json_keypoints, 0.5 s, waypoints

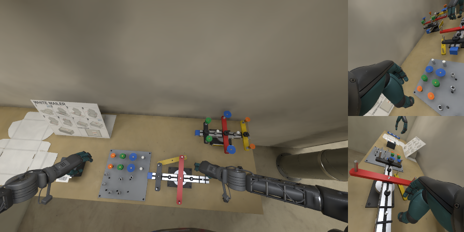R 210 -164 998, -6 5 -100, 57 82 1, 43, tips 15 18 124, 24 75 125, 6 76 125, -10 40 66. L 271 450 1098, 1 1 -100, -80 60 0, 45, tips 15 -17 124, 21 -77 126, 4 -77 125, -12 -77 122. Base. Camera 219 -3 1795, 40 -2 -92, -5 -100 0
{"right": {"points": [218.0, -170.2, 1118.1, 192.4, -190.0, 998.3, 228.3, -138.0, 998.7], "thumb": [15.4, 17.6, 124.3], "index": [23.5, 75.5, 125.2], "middle": [5.9, 76.1, 125.0], "ring": [-9.9, 40.4, 65.6]}, "left": {"points": [270.3, 448.5, 1218.5, 245.2, 469.6, 1098.6, 296.8, 430.4, 1098.4], "thumb": [15.1, -17.1, 124.3], "index": [21.0, -77.0, 125.5], "middle": [4.1, -77.0, 125.1], "ring": [-12.5, -77.3, 121.7]}, "base": [0.0, 0.0, 0.000]}

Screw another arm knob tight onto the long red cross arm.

{"right": {"points": [214.2, -319.0, 1075.1, 183.0, -326.5, 955.2, 242.1, -303.5, 955.2], "thumb": [15.5, 17.4, 124.3], "middle": [5.8, 76.2, 125.0], "ring": [-9.9, 40.3, 65.7]}, "left": {"points": [270.3, 448.4, 1218.5, 245.0, 469.8, 1098.6, 297.0, 430.3, 1098.4], "thumb": [15.1, -17.0, 124.3], "index": [21.0, -76.8, 125.7], "middle": [4.1, -77.2, 125.2], "ring": [-12.5, -77.2, 121.7]}, "base": [0.0, 0.1, 0.000]}
